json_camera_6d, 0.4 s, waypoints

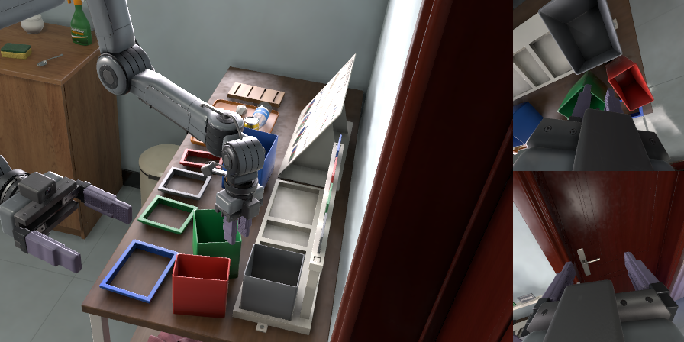R -206 83 719, 89 35 -28, -43 51 -74, 94. L -43 138 1215, -8 80 59, -74 35 -58, 29. Base. Camera 1797, 9 -80 -59
{"right": {"position": [-0.206, 0.083, 0.719], "rotation": [0.120, -0.786, -0.606, -0.434, 0.508, -0.745], "gripper": 0.094}, "left": {"position": [-0.043, 0.138, 1.215], "rotation": [0.668, 0.485, -0.564, -0.739, 0.349, -0.575], "gripper": 0.029}, "base": [0.000, 0.000, 0.000]}

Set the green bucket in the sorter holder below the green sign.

{"right": {"position": [-0.206, 0.083, 0.719], "rotation": [0.120, -0.787, -0.606, -0.434, 0.507, -0.744], "gripper": 0.094}, "left": {"position": [-0.070, 0.123, 1.230], "rotation": [0.879, 0.344, -0.330, -0.468, 0.494, -0.732], "gripper": 0.029}, "base": [0.000, 0.000, 0.000]}
